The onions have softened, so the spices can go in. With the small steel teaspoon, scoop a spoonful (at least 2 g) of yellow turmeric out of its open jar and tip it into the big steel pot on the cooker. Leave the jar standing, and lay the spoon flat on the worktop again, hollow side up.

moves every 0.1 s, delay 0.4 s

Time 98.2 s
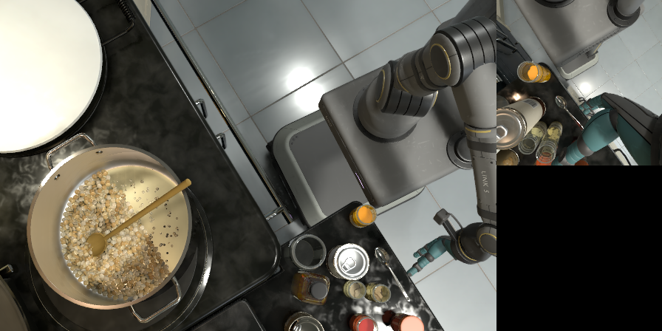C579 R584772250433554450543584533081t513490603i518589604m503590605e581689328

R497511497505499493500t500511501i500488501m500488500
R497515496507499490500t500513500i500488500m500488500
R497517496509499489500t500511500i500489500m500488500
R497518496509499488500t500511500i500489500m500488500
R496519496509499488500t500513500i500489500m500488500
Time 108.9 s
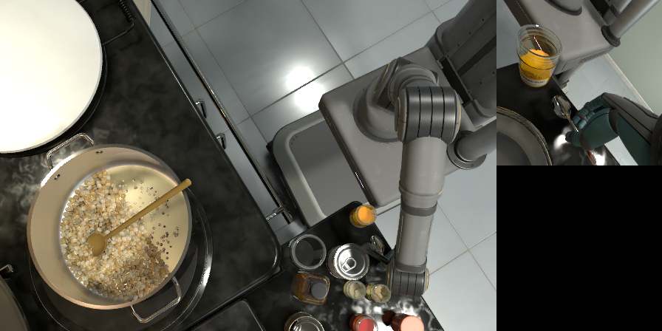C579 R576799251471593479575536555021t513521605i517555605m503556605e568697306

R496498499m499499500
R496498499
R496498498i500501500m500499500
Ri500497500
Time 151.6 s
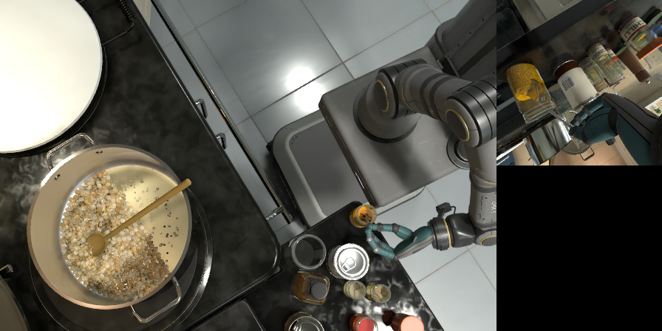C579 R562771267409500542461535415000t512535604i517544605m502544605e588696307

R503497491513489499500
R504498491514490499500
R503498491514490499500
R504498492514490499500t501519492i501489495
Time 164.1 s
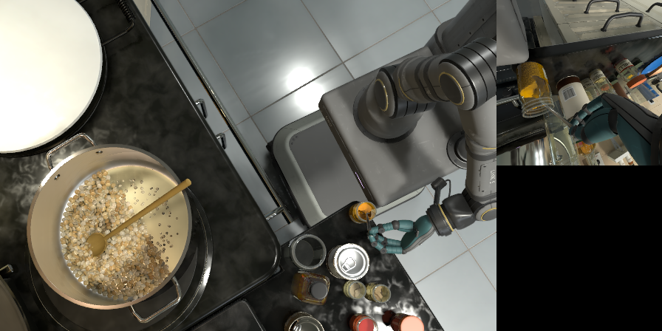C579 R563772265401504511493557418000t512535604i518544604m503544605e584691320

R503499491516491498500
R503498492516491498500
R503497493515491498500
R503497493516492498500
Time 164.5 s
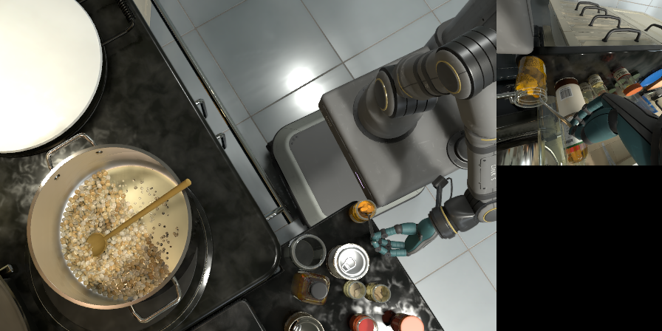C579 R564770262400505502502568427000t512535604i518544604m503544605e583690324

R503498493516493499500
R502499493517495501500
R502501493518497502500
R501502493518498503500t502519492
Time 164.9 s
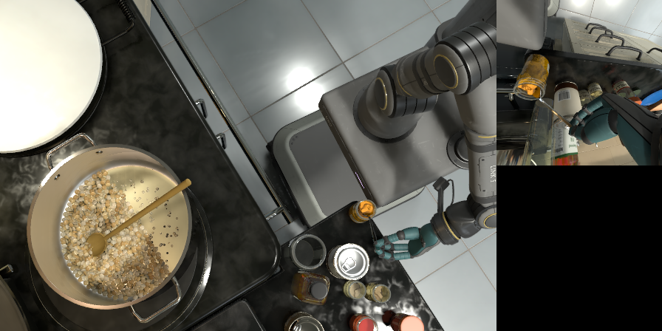C579 R566770259401507493510581442000t512535604i518544604m503544605e583689326

R501502494518498503500
R501502495518498503500
R501501497518498503500
R501501497518498503500
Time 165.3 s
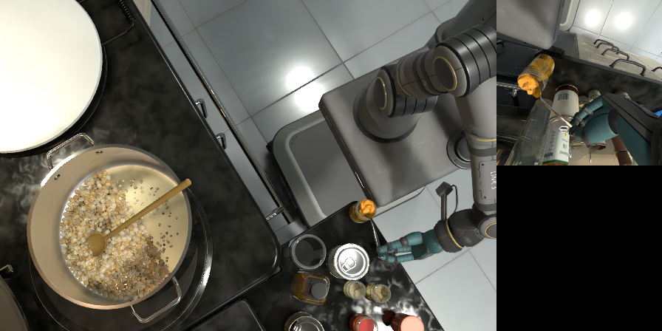C579 R567769256401509488513591460000t512535604i519544604m503544605e583690324

R501501498517499504500
R500501498518499504500
R500501499518499504500
R499501500517499503500
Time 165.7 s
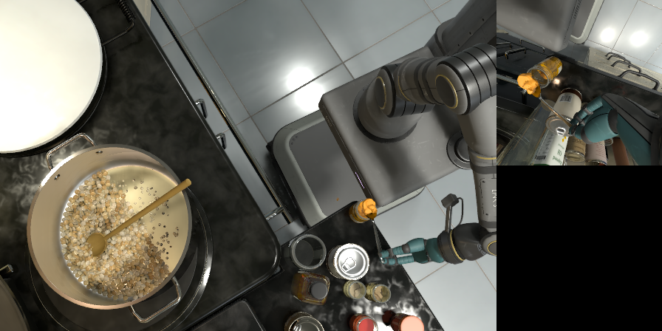C579 R568770254401508488511597480000t513535604i519544605m503544605e583691317

R499501500516499503500
R499501500513500503500
R499501500509500502500
R499501501505500501500
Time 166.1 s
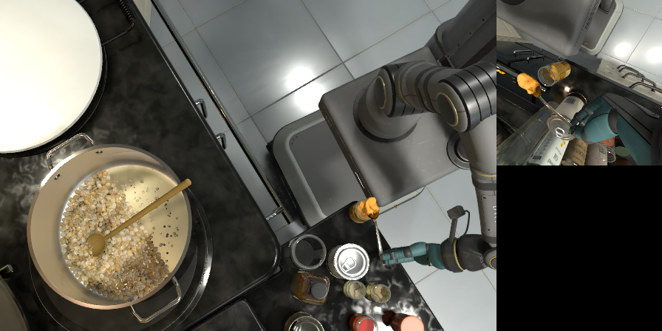C579 R568771253401507488507600502000t513535604i519544605m503544605e584694311

hold
hold
hold
hold
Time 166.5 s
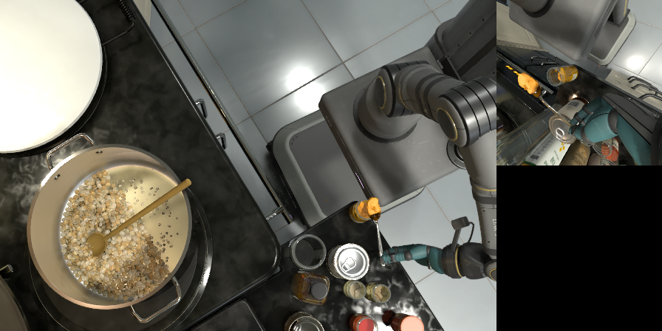C579 R568771253401505488503598518000t513535604i519544605m503544605e585696306

hold
hold
hold
hold
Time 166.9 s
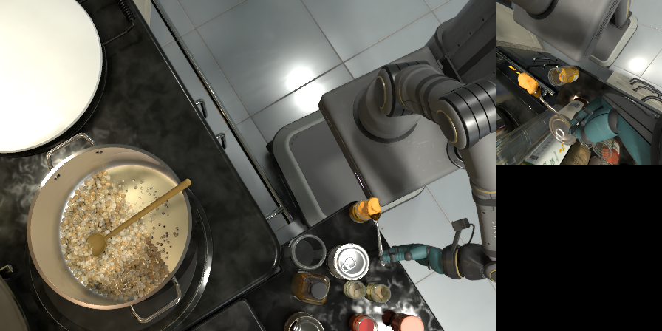C579 R568771253401505488503598520000t513535604i519544605m503544605e585696306

hold
hold
hold
R499496501500499500500
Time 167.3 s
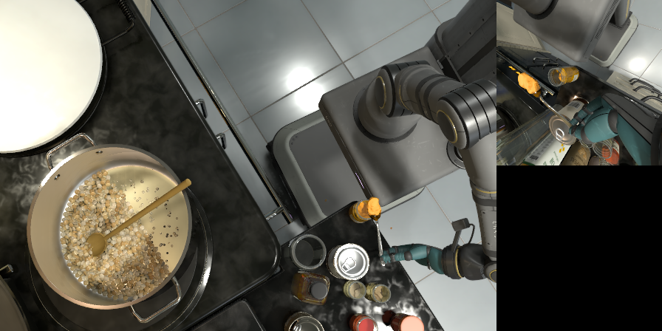C579 R568771253401505488503598520000t513535604i519544605m503544605e585696306

R498492502
R497486504501498500500t503519491m501492496
R495481506501497500500
R494474507501496500500
R493468508501495499500
R492462509501495499500
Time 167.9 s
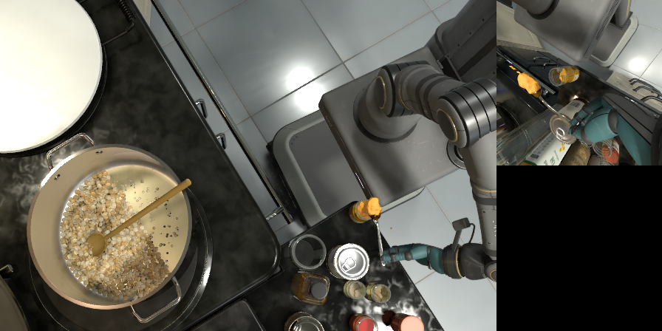C579 R568770253401505487503598520000t513535604i519544605m503544605e585696307

R491458511501494499500
R487455511501494500500
R483455510501493500500
R477457508501494500500
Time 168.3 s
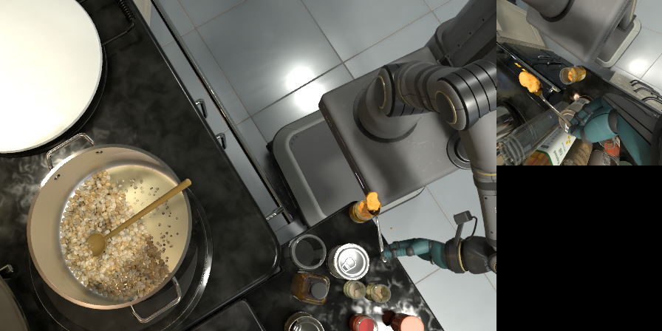C579 R567763255402506483502598521000t514535604i519545605m505544605e583693314

R471460506501494500500
R464466503500495500500
R459472500500496500500
R453479497499497500500
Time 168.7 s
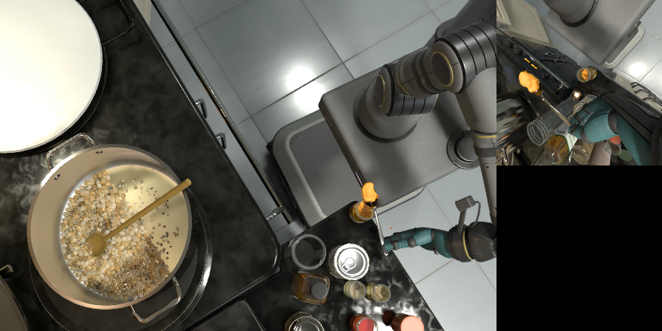C579 R563748258403507476501597522000t514535604i519545605m505544605e581689327

R450485494499497500500
R447492492
R446496490499498500500
R445499489
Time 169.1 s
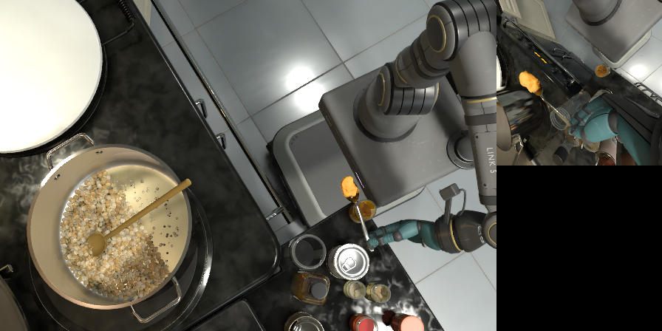C579 R553736259405508470501597523000t514535604i519545605m505544605e580689338

R445500488498499500500
R445500489
R446500489
R446500489499499499500
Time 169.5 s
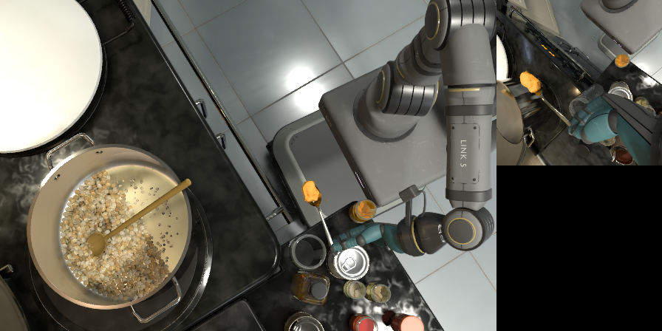C579 R535732257406508467500598522000t514535604i519545605m505544605e579689340

R445500488
R445500488498499500500
R445500489498499500500
R446500489
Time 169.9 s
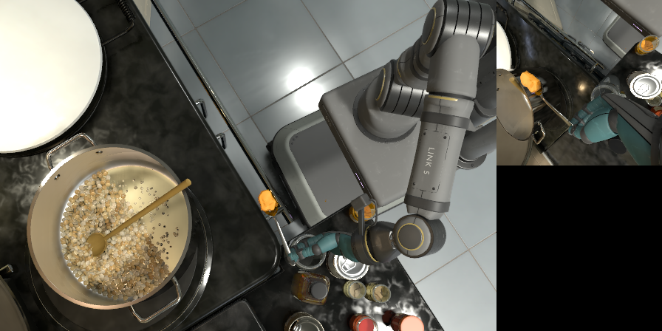C579 R517732253406507466500598521000t514535604i519545605m505544605e578689335

R447500489498499500500
R449500489
R454501490499499500500
R460500491499499500500e487509477
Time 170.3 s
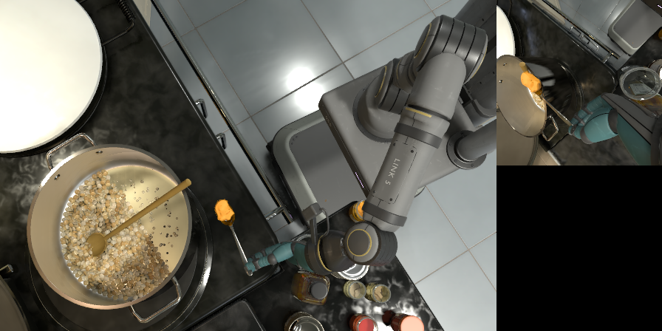C579 R499732249406508465501598519000t514535604i519545605m505544605e574689327

R467500493
R475500495499499500500
R481500496
R488500498
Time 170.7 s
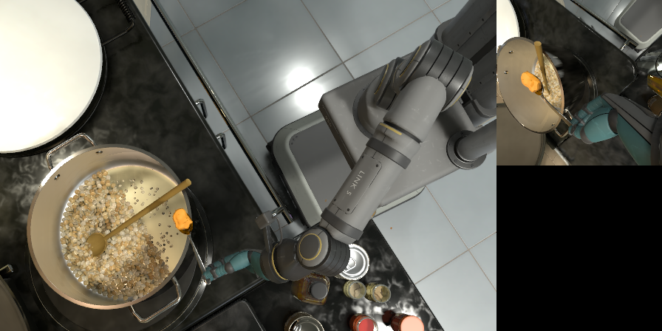C579 R481732245407507465501598518000t514535604i519545605m505544605e569692318

hold
hold
hold
hold
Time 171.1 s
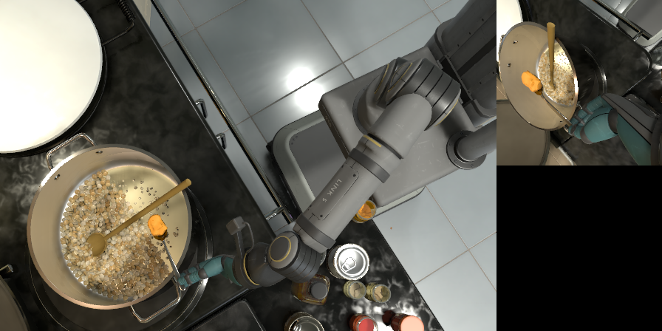C579 R472732243407507464501598517000t514535604i519545605m505544605e565694313

hold
hold
R500499501
hold
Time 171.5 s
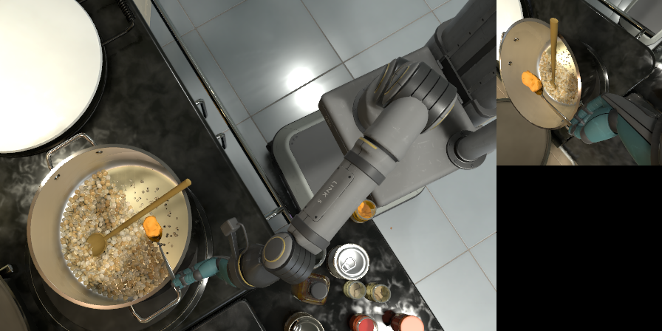C579 R470732242407507464501599517000t514535604i519545605m505544605e564695312

hold
R500500501
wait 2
R498498500496502500500
R496495499492504500500
R493492497486506500500
R491489497483508500500
R490488497480510500500
